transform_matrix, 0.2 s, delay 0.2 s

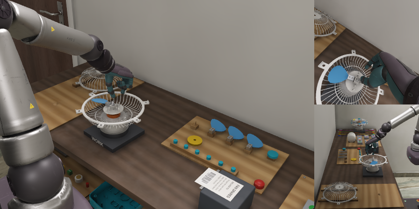R 512 208 173, 2 5 -100, 99 -11 2, 14, tips 15 26 125, 15 68 126, 6 43 74, -10 40 66, -21 39 60. Base. Camera -205 -542 751, 67 53 -52, 64 -77 3
matrix: 0.113 0.993 0.021 0.512 0.992 -0.113 0.049 0.208 0.051 0.015 -0.999 0.173; gripper: 0.014; thumb: 0.015 0.026 0.125; index: 0.015 0.068 0.126; middle: 0.006 0.043 0.074; ring: -0.010 0.040 0.066; little: -0.021 0.039 0.060
base: 0.000 0.000 0.000

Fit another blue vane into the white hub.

matrix: 0.438 0.899 0.026 0.567 0.898 -0.439 0.026 0.134 0.035 0.011 -0.999 0.177; thumb: 0.015 0.026 0.124; index: 0.015 0.068 0.125; middle: 0.006 0.043 0.073; little: -0.021 0.040 0.059
